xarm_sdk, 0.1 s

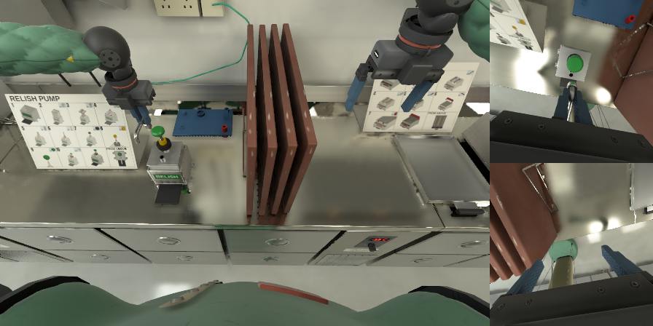R 507 -268 1346, 0 0 -100, 0 -100 0, 110. L 606 312 1195, 1 0 -100, 1 -100 0, 11. Base. Camera 134 3 1650, 58 1 -82, 2 -100 0
right.set_servo_cartesian([506.5, -268.4, 1345.8, -180.0, 0.1, 0.1])
right.set_gripper_position(850)
left.set_servo_cartesian([605.7, 311.5, 1194.7, 179.8, -0.6, 0.4])
left.set_gripper_position(86)
base.move(0.0, 0.0, 0.0)

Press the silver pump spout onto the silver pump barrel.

right.set_servo_cartesian([507.2, -268.3, 1345.6, -179.9, 0.2, 0.1])
left.set_servo_cartesian([597.5, 316.4, 1160.5, 179.8, -0.3, 0.4])
left.set_gripper_position(0)
base.move(-0.1, -0.2, 0.0)
